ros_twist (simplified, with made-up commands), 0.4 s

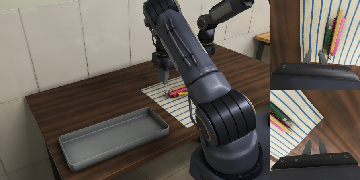R 556 -180 63, -1 0 -100, 79 -61 0, 24. L 564 40 55, 0 0 -100, -100 -6 0, 24. Base. Camera -273 611 603, 77 -39 -51, -47 -88 -3

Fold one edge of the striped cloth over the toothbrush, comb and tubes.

right_twist: {linear: {x: 0.128, y: 0.135, z: -0.030}, angular: {x: 0.00, y: 0.00, z: 1.24}}
right_gripper: {position: 0.024}
left_twist: {linear: {x: 0.103, y: 0.093, z: -0.017}, angular: {x: 0.00, y: 0.01, z: 0.00}}
left_gripper: {position: 0.024}
cmd_vel: {linear: {x: 0.000, y: 0.000}, angular: {z: 0.000}}
